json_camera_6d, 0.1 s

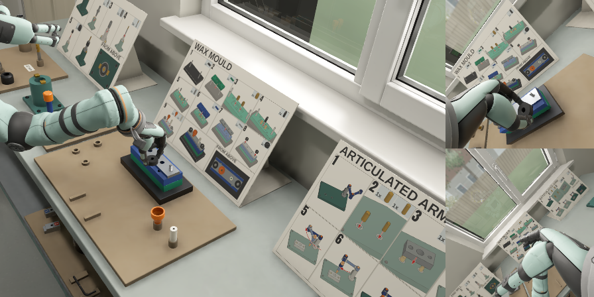R -332 -221 806, -10 -44 89, 88 38 29, 81, tips 13 -10 103, 18 89 104, 3 90 105. L -167 23 1130, -10 80 59, -65 39 -65, 14, tips 13 -20 104, 13 -57 105, 6 -37 55. Camera 827, 9 -80 -59
{"right": {"position": [-0.332, -0.221, 0.806], "rotation": [0.469, -0.810, -0.352, 0.878, 0.383, 0.288], "gripper": 0.081, "thumb": [0.013, -0.010, 0.103], "index": [0.018, 0.089, 0.104], "middle": [0.003, 0.090, 0.105]}, "left": {"position": [-0.167, 0.023, 1.130], "rotation": [0.756, 0.447, -0.479, -0.646, 0.393, -0.654], "gripper": 0.014, "thumb": [0.013, -0.020, 0.104], "index": [0.013, -0.057, 0.105], "middle": [0.006, -0.037, 0.055]}}

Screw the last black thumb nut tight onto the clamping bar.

{"right": {"position": [-0.332, -0.221, 0.806], "rotation": [0.468, -0.810, -0.353, 0.878, 0.382, 0.289], "gripper": 0.081, "thumb": [0.013, -0.010, 0.103], "index": [0.018, 0.089, 0.104], "middle": [0.003, 0.090, 0.105]}, "left": {"position": [-0.132, 0.018, 1.146], "rotation": [0.811, 0.400, -0.427, -0.579, 0.438, -0.687], "gripper": 0.000, "thumb": [0.014, -0.033, 0.101], "index": [0.014, -0.043, 0.101], "middle": [0.006, -0.037, 0.053]}}
